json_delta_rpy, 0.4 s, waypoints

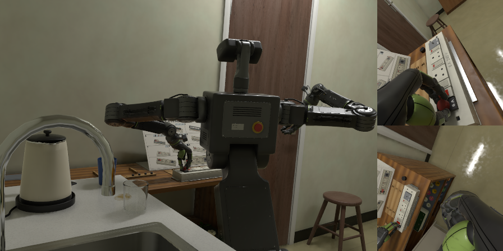R 237 -317 332, 8 94 -33, 34 -34 -88, 96, tips 15 -12 123, 21 106 124, 4 106 125, -13 107 122, -28 104 102. L 356 139 66, 0 -1 -100, -49 87 -1, 13, tips 15 -32 124, 24 -60 125, 6 -61 125, -10 -41 57, -21 -40 52. Base. Camera -1418 559 534, 96 -23 -14, -23 -97 6

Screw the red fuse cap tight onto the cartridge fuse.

{"right": {"position": {"x": 0.0, "y": 0.2, "z": 0.0}, "rotation": {"roll": 0.0, "pitch": -0.1, "yaw": 0.0}, "thumb": {"thumb_x": 0.0, "thumb_y": 0.1, "thumb_z": 0.0}, "index": {"index_x": 0.0, "index_y": -0.1, "index_z": 0.0}, "middle": {"middle_x": 0.0, "middle_y": -0.1, "middle_z": 0.0}, "ring": {"ring_x": 0.0, "ring_y": -0.1, "ring_z": 0.0}, "little": {"little_x": 0.0, "little_y": -0.1, "little_z": 0.0}}, "left": {"position": {"x": -0.7, "y": 0.4, "z": -2.3}, "rotation": {"roll": 0.6, "pitch": 0.1, "yaw": -21.4}, "grip": 0.00, "thumb": {"thumb_x": 0.0, "thumb_y": -10.1, "thumb_z": -3.0}, "index": {"index_x": -1.1, "index_y": 5.4, "index_z": -1.7}, "middle": {"middle_x": -0.1, "middle_y": 6.2, "middle_z": -2.3}, "ring": {"ring_x": -0.8, "ring_y": -1.7, "ring_z": -1.2}, "little": {"little_x": 0.0, "little_y": -0.9, "little_z": -0.9}}}
